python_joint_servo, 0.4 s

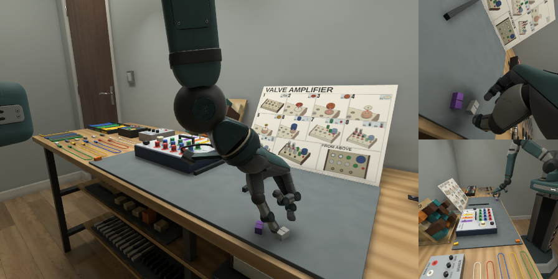R joints 66 47 127 -38 -34, 251 -446 45, -23 -32 -92, 77 -63 3, 18, tips 15 24 124, 15 70 125, 7 44 74. Torso joints 700. Base. Camera -104 -406 266, 94 23 -23, 24 -97 -1
arm.servo_j([1.152, 0.818, 2.216, -0.664, -0.598])
arm.gripper.move(0.018)
arm.move_thumb(0.015, 0.024, 0.124)
arm.move_index(0.015, 0.070, 0.125)
arm.move_middle(0.007, 0.044, 0.074)
torso.move(0.700)
base.move(0.000, 0.000, 0.000)

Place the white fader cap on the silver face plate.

arm.servo_j([1.154, 0.883, 2.187, -0.702, -0.600])
arm.move_middle(0.007, 0.044, 0.075)
